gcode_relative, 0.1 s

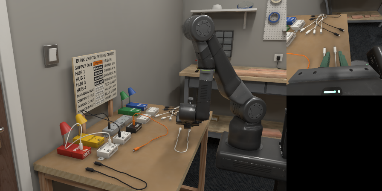R 335 -46 63, 12 -80 -58, -99 -15 0, 27. Base. Camera 81 1183 567, 37 -89 -27, -92 -38 -1

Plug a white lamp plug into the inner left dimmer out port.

G91 G1 X-0.4 Y-0.9 Z-1.7
